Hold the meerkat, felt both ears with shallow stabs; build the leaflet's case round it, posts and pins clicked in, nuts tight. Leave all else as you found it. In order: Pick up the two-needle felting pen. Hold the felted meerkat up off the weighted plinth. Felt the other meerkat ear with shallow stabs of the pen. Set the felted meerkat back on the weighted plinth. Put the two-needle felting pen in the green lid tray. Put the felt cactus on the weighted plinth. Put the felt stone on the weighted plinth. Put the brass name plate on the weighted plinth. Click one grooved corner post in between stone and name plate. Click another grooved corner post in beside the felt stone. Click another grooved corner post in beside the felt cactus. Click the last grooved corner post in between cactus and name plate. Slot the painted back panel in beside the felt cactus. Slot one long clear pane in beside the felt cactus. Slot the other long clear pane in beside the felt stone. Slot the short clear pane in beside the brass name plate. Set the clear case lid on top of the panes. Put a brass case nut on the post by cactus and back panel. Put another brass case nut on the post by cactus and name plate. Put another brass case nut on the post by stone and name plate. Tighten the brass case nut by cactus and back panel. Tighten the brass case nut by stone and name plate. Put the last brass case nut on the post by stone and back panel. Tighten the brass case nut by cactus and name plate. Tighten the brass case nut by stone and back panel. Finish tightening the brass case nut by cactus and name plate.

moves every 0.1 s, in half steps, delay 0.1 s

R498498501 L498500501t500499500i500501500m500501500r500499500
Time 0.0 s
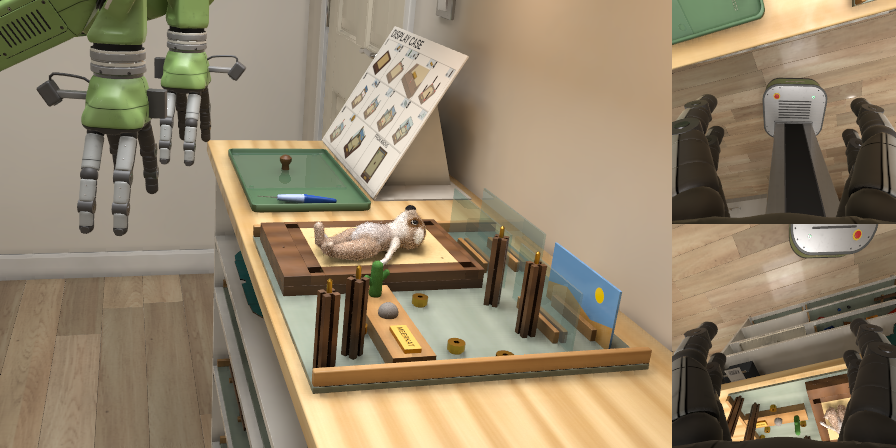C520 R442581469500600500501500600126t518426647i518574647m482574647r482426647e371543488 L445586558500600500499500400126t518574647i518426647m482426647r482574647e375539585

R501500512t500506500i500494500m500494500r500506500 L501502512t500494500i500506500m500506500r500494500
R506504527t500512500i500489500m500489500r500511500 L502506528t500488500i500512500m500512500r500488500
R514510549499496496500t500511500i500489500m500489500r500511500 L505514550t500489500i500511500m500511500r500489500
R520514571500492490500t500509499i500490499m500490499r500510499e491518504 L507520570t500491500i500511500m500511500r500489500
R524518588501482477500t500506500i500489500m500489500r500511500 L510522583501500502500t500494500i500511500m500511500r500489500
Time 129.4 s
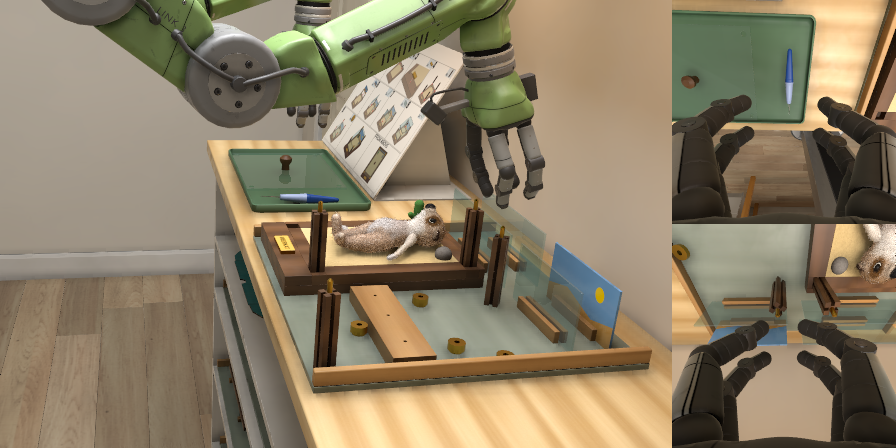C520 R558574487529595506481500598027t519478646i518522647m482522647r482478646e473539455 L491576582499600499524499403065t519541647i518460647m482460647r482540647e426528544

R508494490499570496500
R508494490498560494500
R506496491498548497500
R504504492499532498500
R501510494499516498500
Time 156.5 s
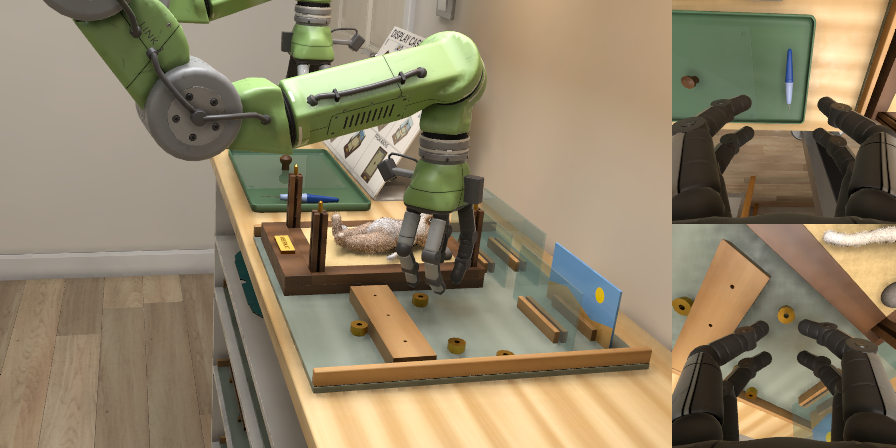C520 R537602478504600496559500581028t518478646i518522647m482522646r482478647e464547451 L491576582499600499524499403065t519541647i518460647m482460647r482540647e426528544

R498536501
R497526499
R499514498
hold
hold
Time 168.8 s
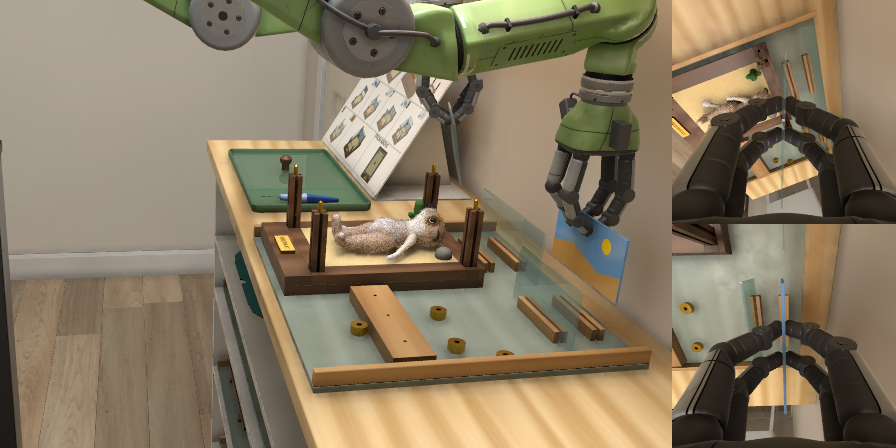C520 R580577481503600500597497525000t518494646i518506646m482506646r482494646e503526460 L541559530522597491595477482000t519506646i518494646m482494646r482506646e456533537

R432444549493488476500 L432484486513554494500
R418452561494490477500 L431490484512556497500
R413460567495492486500 L432498486514554503500
R414470569499498498500 L436504488515552507500
R416482569502504511500 L439508488515552511500e457470498
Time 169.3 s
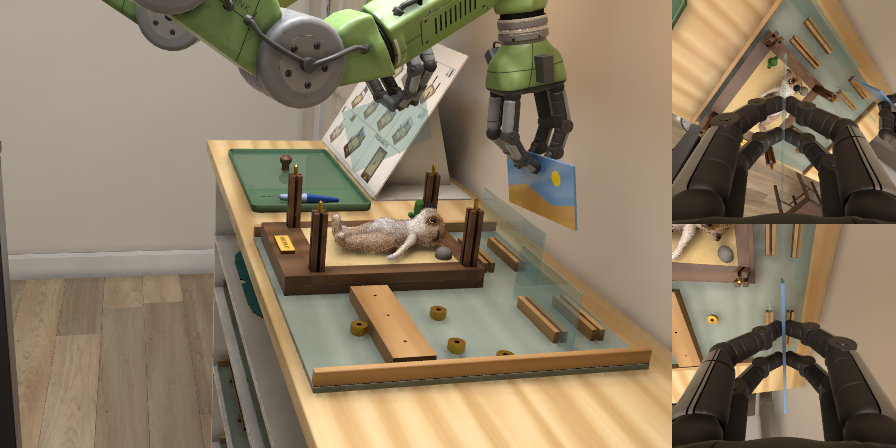C520 R563565494521598497592481533000t518494646i518506646m482506646r482494646e487535464 L524556526521597490576477439000t519506646i518494646m482494646r482506646e443532536

R419494570503510522500 L437510490516552513500e458464499
R426502565505510525500e491468523 L435512494515550514500
R435506554506510523500e491468516 L436514498511546517500
R449502539504508517500e493474512 L440510500509538516500
R466498525502504511500e496484508 L446504506508530512500
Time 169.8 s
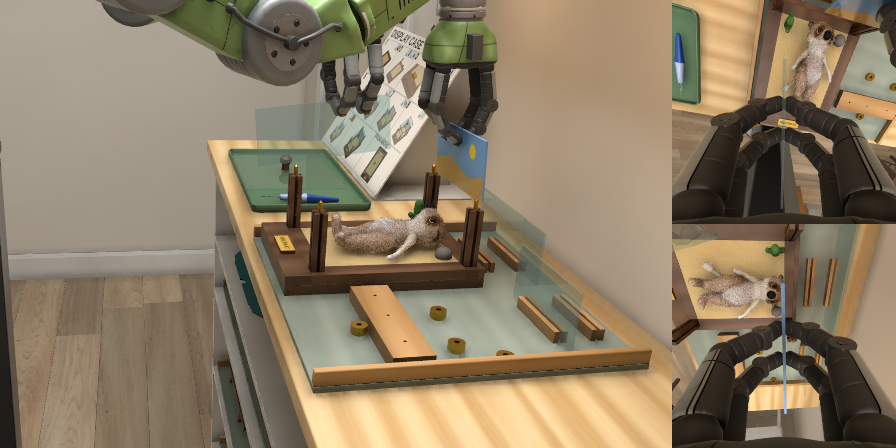C520 R542563512505600499596495526000t518494646i518506646m482506646r482494646e481529470 L507559524506600497540495409000t519506646i518494646m482494646r482506646e431525536

R482498512e499494506 L460504505505520507500e476498504
R492498503e502500503 L478508503501510504500e489510502
Re501500502 L491510501e496506501
L497504499
hold
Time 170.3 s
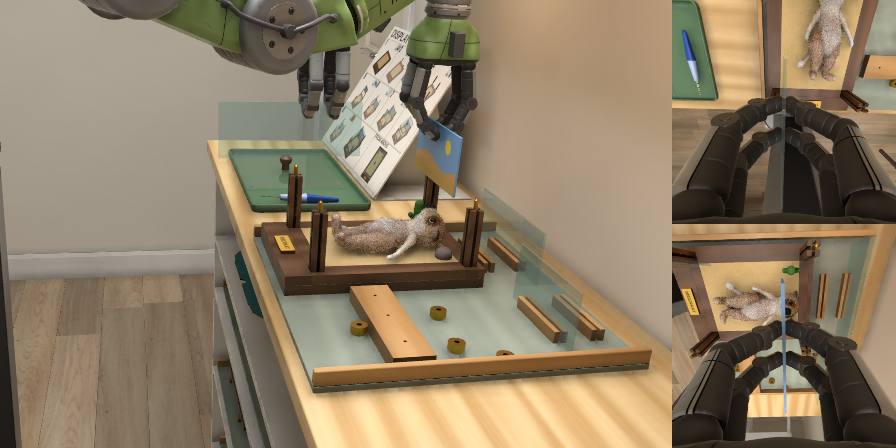C520 R537563516501600500597499524000t518494646i518506646m482506646r482494646e480528471 L498562526500600500525500403000t519506646i518494646m482494646r482506646e425524536

hold
hold
hold
hold
hold
L499500496
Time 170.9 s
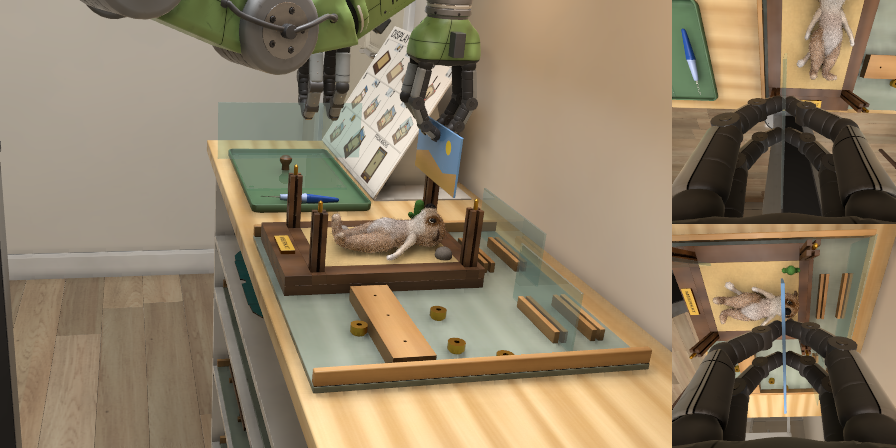C520 R537563516501600500597499524000t518494646i518506646m482506646r482494646e480528471 L498561526500600500525500403000t519506646i518494646m482494646r482506646e425523536

hold
R498498497
L497498499
R500498500
R508498512502500499500
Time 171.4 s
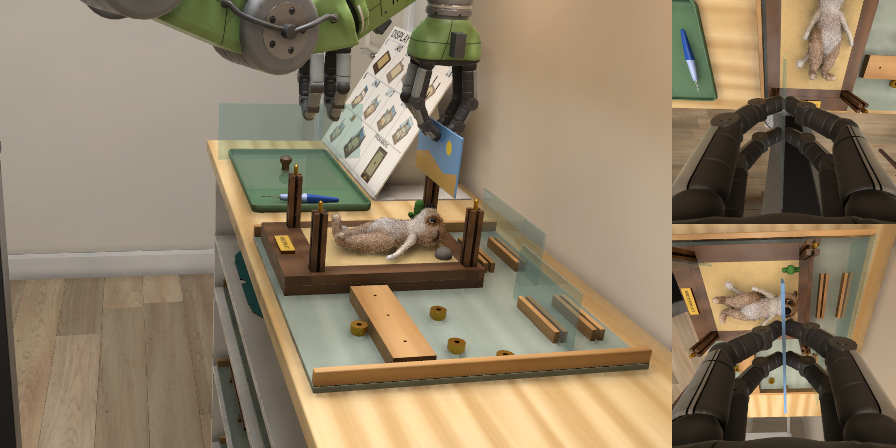C520 R537563515501600500597499524000t518494646i518506646m482506646r482494646e480528470 L498562525500600500525500403000t519506646i518494646m482494646r482506646e426524536

R519500524e518490516
R524500532504500499500e525486522
R526500535506500498500e522488519
R522500529e518490516
R516498520503498498500e516494516 Le503498501
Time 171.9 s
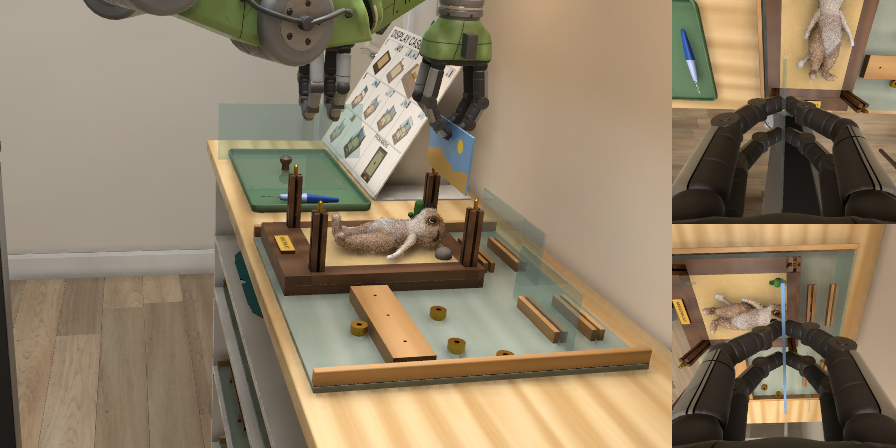C520 R543564522501600503597499524000t518494646i518506646m482506646r482494646e485525475 L498562525500600500525500403000t519506646i518494646m482494646r482506646e426524536

R507498510
hold
hold
hold
hold
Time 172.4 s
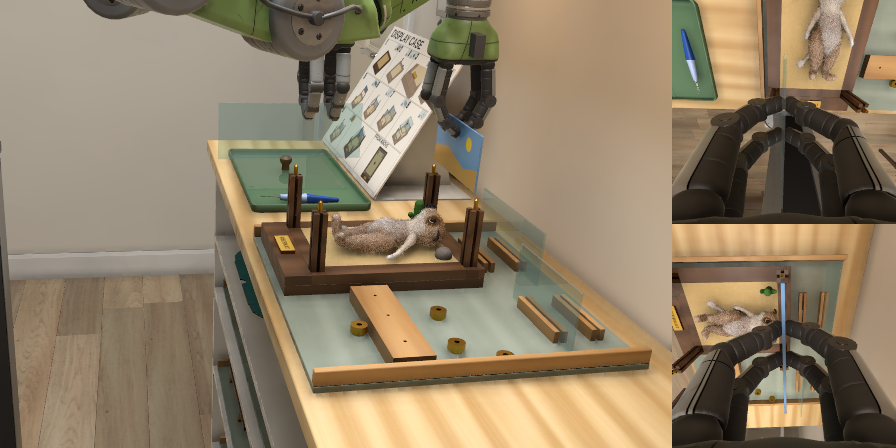C520 R545564525502600504597497525000t518494646i518506646m482506646r482494646e487524477 L498562525500600500525500403000t519506646i518494646m482494646r482506646e426524536

R498502497503502501500
R499506496506502501500
R500508493506500501500
R500506493506500501500
R498506494506500501500
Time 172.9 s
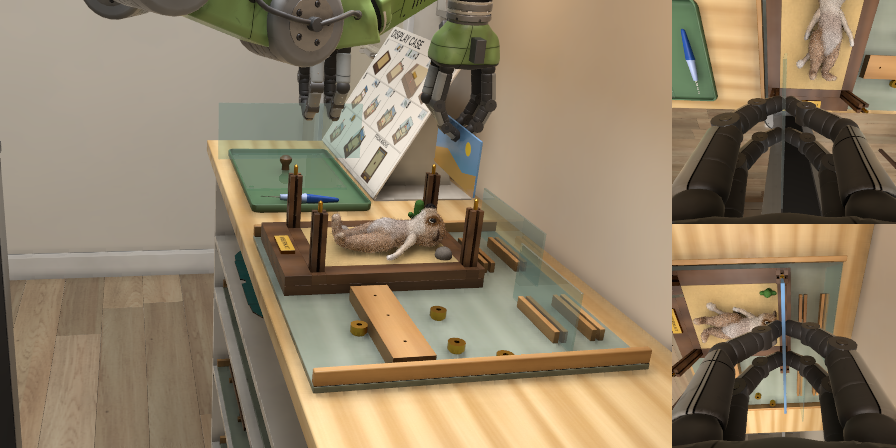C520 R546565525501600507597497524000t518494646i518506646m482506646r482494646e487527475 L498562525500600500525500403000t519506646i518494646m482494646r482506646e426524536

R498506494506500501500
R498506494506500501500 Lt500476485i500537473r500466476
R498506494
R499504496
R499504498497500499500
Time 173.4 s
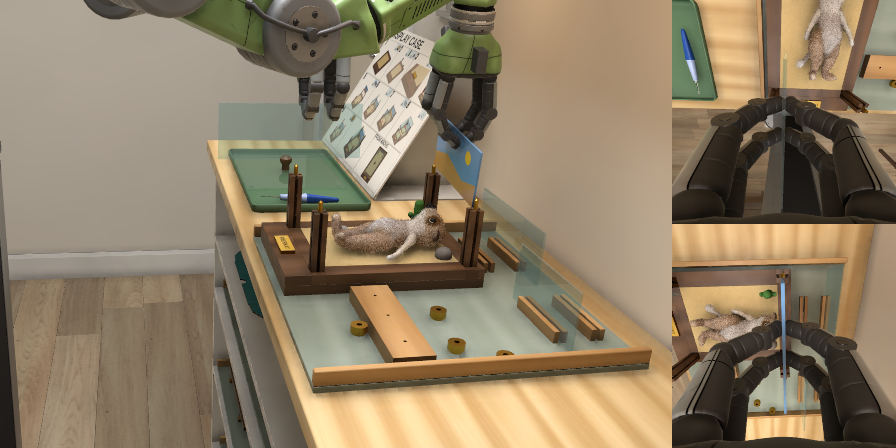C520 R546567524500599511597497524000t518494646i518506646m482506646r482494646e486528473 L498562525500600500525500403000t519506646i518494646m482494646r482506646e426524536

R498504501492500498500
R497506502491500497500
R496508505491500497500
R496508505491500497500
R497508502493500497500
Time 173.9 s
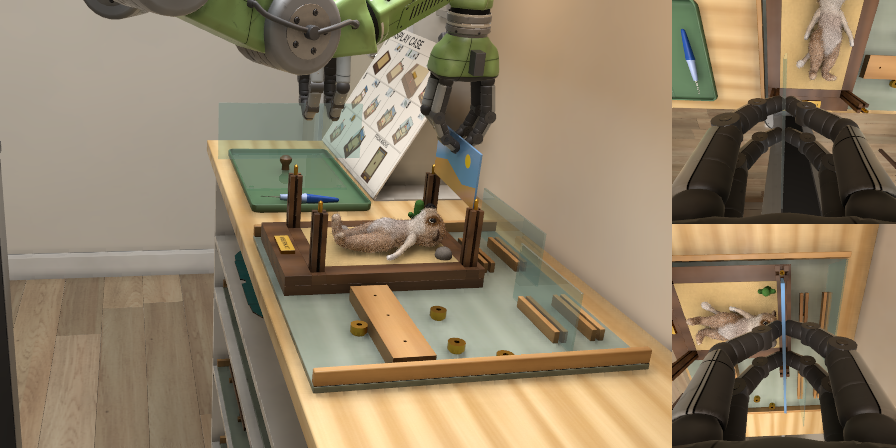C520 R546569525502600504597497524000t518494646i518506646m482506646r482494646e486528476 L498562526500600500525500403000t519506646i518494646m482494646r482506646e426524536

R497508502
R496510501497500499500
R497510499
R498508501
R498504501
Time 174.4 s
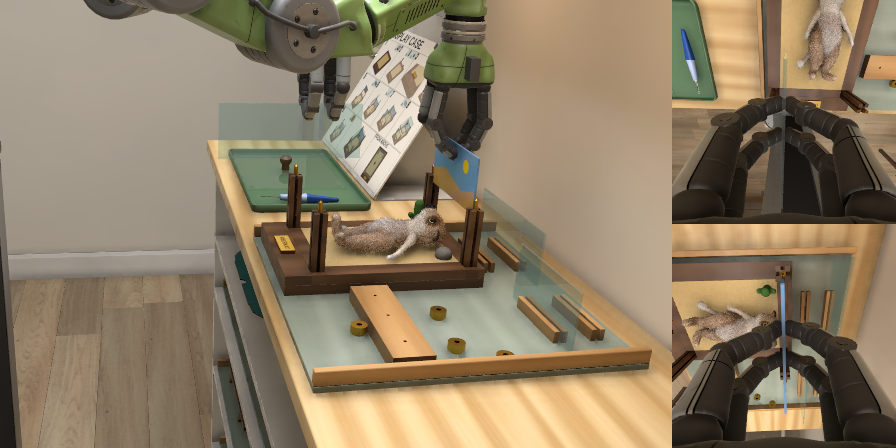C520 R545572525503600501597497524000t518494646i518506646m482506646r482494646e486528477 L498562525500600500525500403000t519506646i518494646m482494646r482506646e426524536

hold
hold
R498522497
R498544497
R499552498
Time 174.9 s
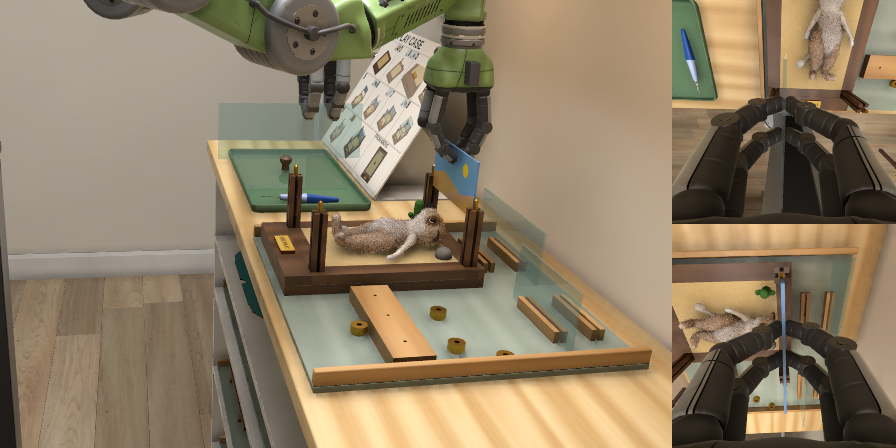C520 R545577525502600501597497524000t518494646i518506646m482506646r482494646e485530476 L498562525500600500525500403000t519506646i518494646m482494646r482506646e426524536

R497554499
R497548499
R497536499
R497520499
hold
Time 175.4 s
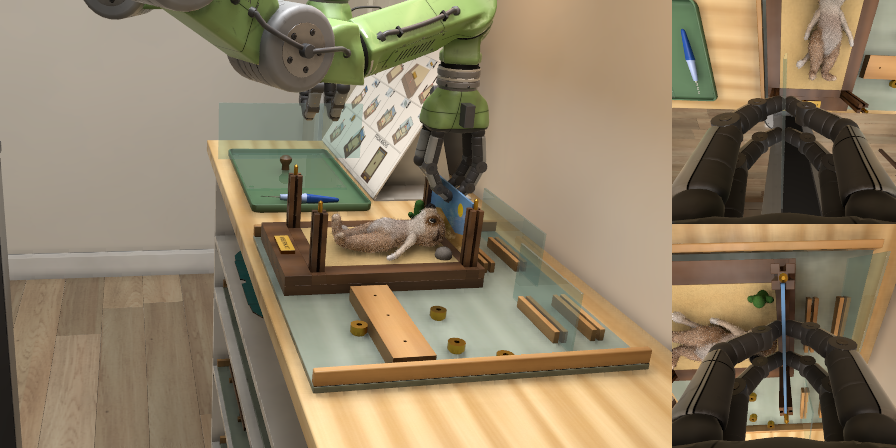C520 R545589525502600501597497524000t518494646i518506646m482506646r482494646e485533476 L498562525500600500525500403000t519506646i518494646m482494646r482506646e426524536

hold
Rt500519489i500471481m500471482r500527483
R499496498t500507497i500489495m500489495r500510496
Rt500499500i500501500m500501500r500499500
R497492499t500499500i500501500m500501500
R497478499t500499500i500501500m500501500r500499500
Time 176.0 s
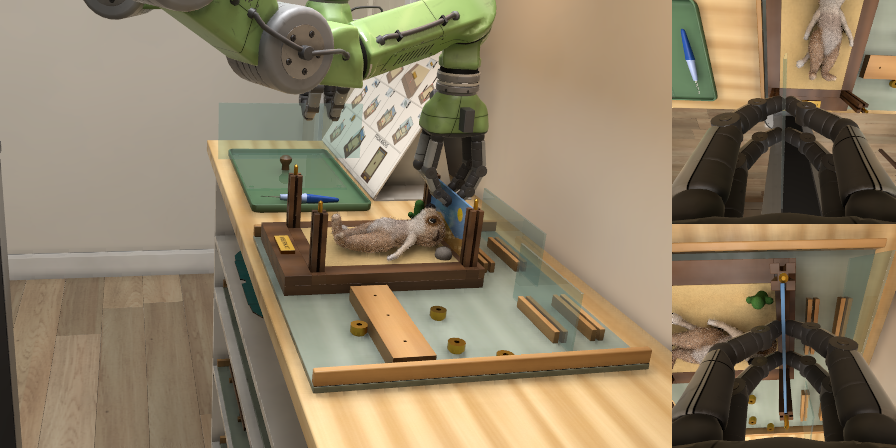C520 R546589526503600501597497524000t518492646i518508647m482508647r482492646e485533476 L498562525500600500525500403000t519506646i518494646m482494646r482506646e426524536

R499464498500498500500t500498499i500501499m500501499r500499499
R501462497500492500500t500495499i500506499m500506499r500495499
R502468496500484500500t500493500i500507500m500507500r500493500
R510478493498470501500t500496501r500495501
R519490492498454501500t500498501
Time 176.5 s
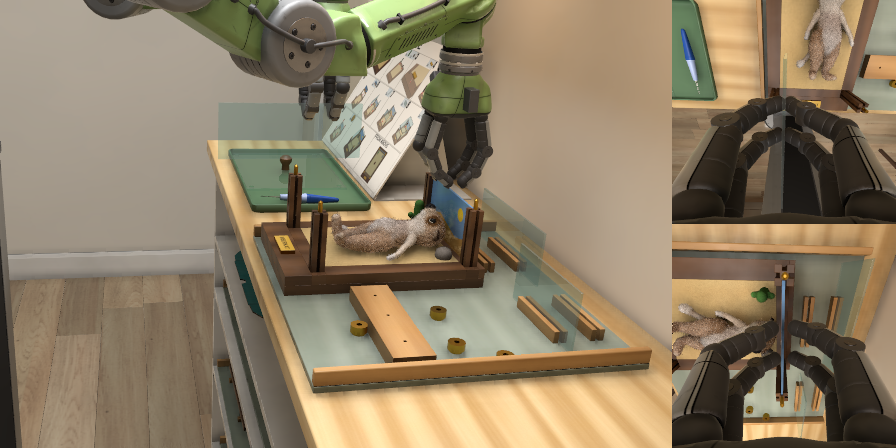C520 R546581525503600501595497531010t518487646i518513646m482513646r482487645e485531476 L498562525500600500525500403000t519506646i518494646m482494646r482506646e426524536

R523496491500442500500i500501500m500501500
R522498490500436500500
R519498489500432500500
R518498490500430500500
R519500492500432500500
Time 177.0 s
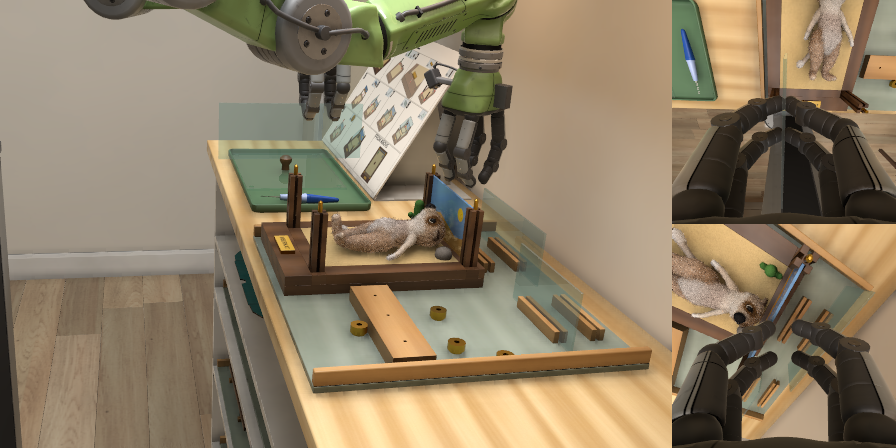C520 R552580523501600502565498576015t518485647i518516646m482515647r482485646e490528476 L498562525500600500525500403000t519506646i518494646m482494646r482506646e426524536

R519500492500432500500 L500498500
R517500493500432500500 L516500499
R516500491500432500500 L535500498
R516502491499432498500 L557502498
R517502493499430498500 L573502496
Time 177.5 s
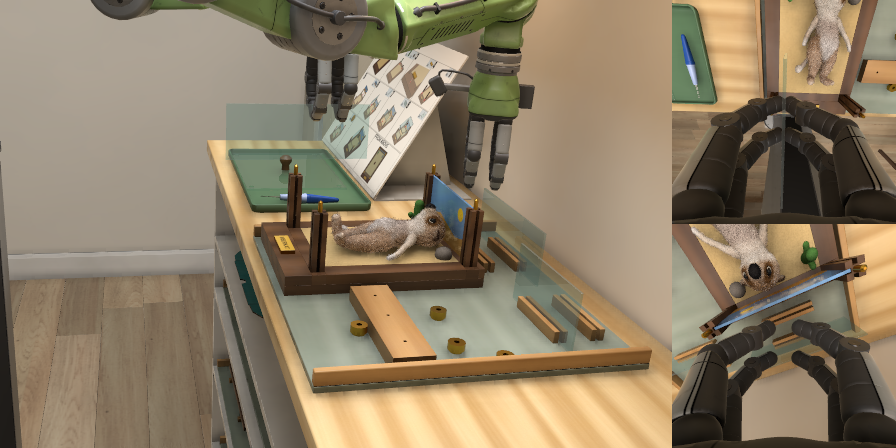C520 R557581521499600502506498600015t518485647i518516646m482515647r482485646e494523476 L502562525500600500525500403000t519506646i518494646m482494646r482506646e430524536

R516502491500430500500 L580502496
R516500491500432500500 L578502497
R514500493500432500500 L562500499e557488495
R514500493499432498500 L543500500e541488496
R514502493499432498500 L521498498e522498497
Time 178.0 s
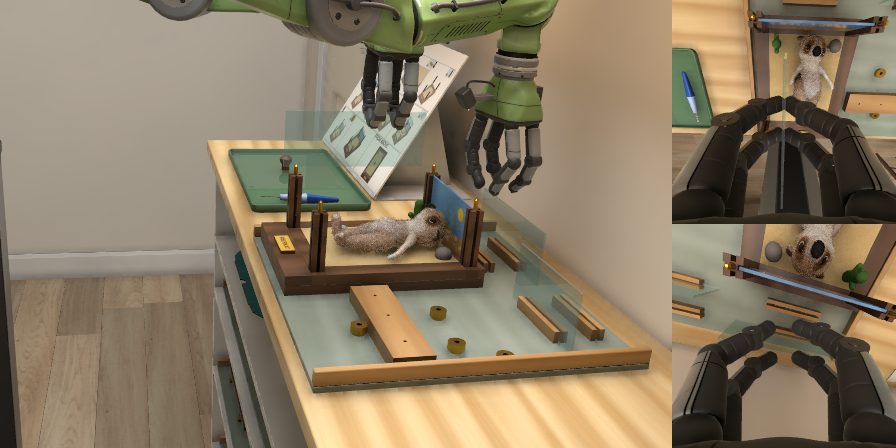C520 R563582520499600501443498582015t518485647i518516646m482515647r482485646e498519477 L522563525499600500525500403000t519506646i518494646m482494646r482506646e449521534

R514502493500432500500 Le506504498
R516500491500432500500
R516502491501430497500
R519504492501432497500
R520506491500434500500
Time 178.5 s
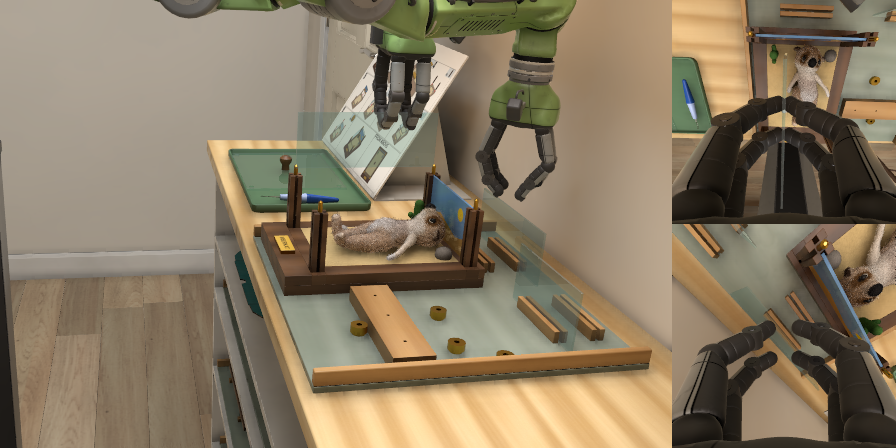C520 R567583518499600500405499530015t518485647i518516646m482515647r482485646e502513477 L525563525500600500525500403000t519506646i518494646m482494646r482506646e451521534

R519506492500440500500
R516510491501448497500
R508514494502464499500
R502514496500480500500
R499508498499490498500
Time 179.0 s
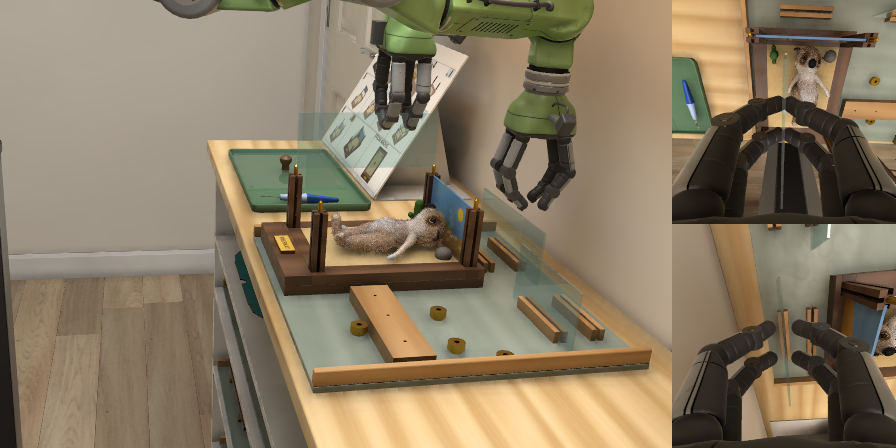C520 R573586516499600500402499479015t518485647i518516646m482515647r482485646e507508478 L525563525500600500525500403000t519506646i518494646m482494646r482506646e451521534

hold
hold
R496496498
hold
hold
L499500516502502499500
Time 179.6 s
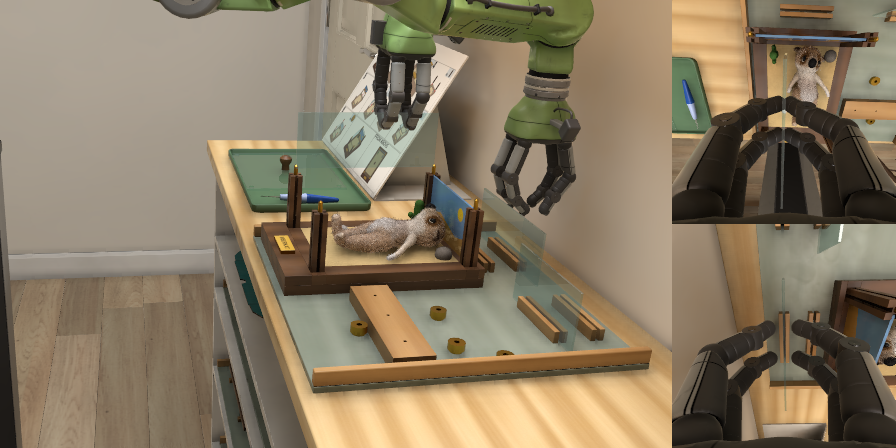C520 R573587516500600499403500475015t518485647i518516646m482515647r482485646e507508479 L525563525500600500525500403000t519506646i518494646m482494646r482506646e451521534

L500502532
L501502540504500499500
L502500542504500499500
L502500535
R496498498 L501500526502502499500
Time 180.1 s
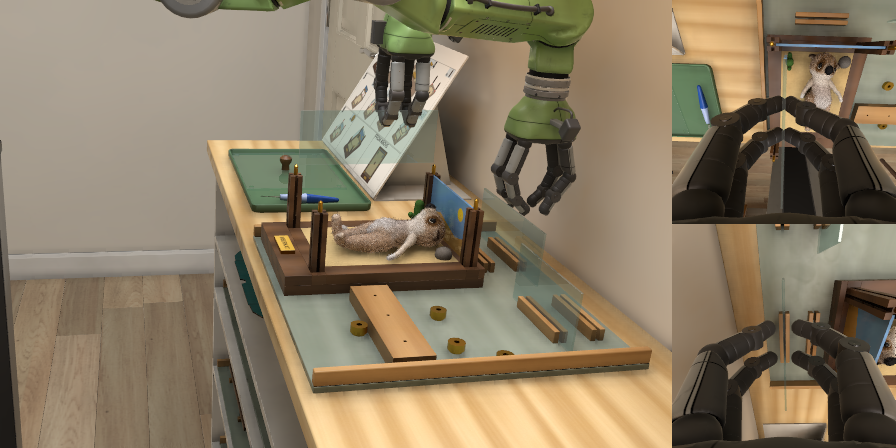C520 R573587516500600499403500475015t518485647i518516646m482515647r482485646e507508478 L526564533500600502524502403000t519506646i518494646m482494646r482506646e451521536

hold
L497498502503500501500
hold
hold
hold
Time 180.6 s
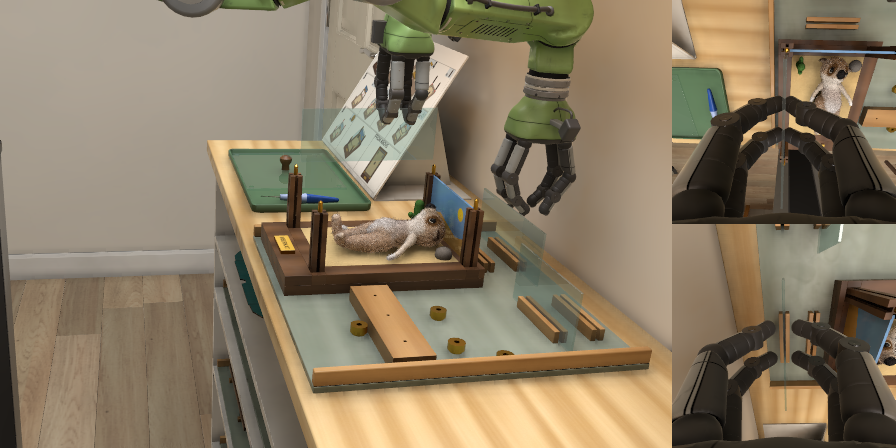C520 R573587516500600499403500475015t518485647i518516646m482515647r482485646e507508478 L526564537500600504524503403000t519506646i518494646m482494646r482506646e451521536

L497500499501500497500
L496504498499500496500
L495506496501500494500
L493504497501500494500i500537472r500466477
L493504497501500494500
